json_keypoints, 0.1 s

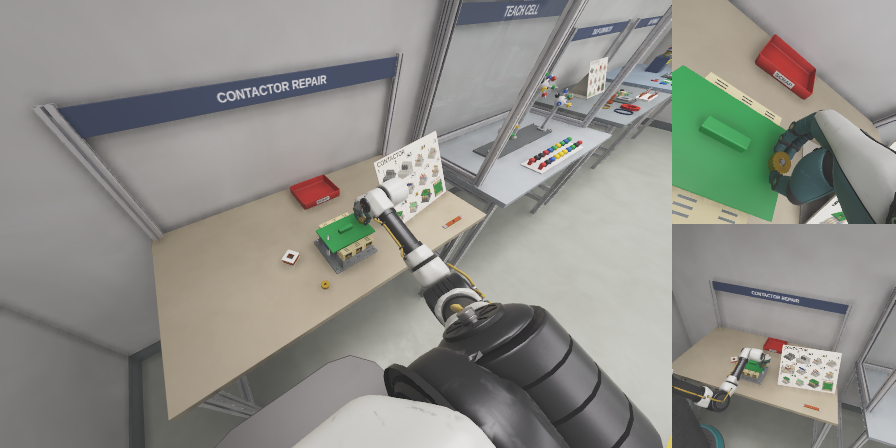R 515 -443 115, 0 -1 -100, 100 -5 0, 20, tips 15 30 124, 24 65 125, 6 65 125, -10 41 58, -21 40 53. Base. Head -32 46. Camera 61 -49 708, 59 -36 -72, -52 -85 0
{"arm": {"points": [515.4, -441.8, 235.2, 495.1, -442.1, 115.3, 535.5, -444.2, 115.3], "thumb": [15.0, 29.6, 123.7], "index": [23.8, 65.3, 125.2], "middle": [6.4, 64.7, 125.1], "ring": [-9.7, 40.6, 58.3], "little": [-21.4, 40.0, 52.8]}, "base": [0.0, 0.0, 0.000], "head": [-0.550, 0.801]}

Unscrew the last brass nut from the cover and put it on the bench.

{"arm": {"points": [515.2, -443.3, 236.3, 503.0, -447.7, 116.4, 526.7, -438.4, 116.3], "thumb": [15.8, 39.1, 120.9], "index": [22.6, 58.0, 123.2], "middle": [6.3, 58.9, 122.8], "ring": [-9.8, 41.5, 56.7], "little": [-21.1, 40.4, 52.4]}, "base": [0.0, 0.2, 0.000]}
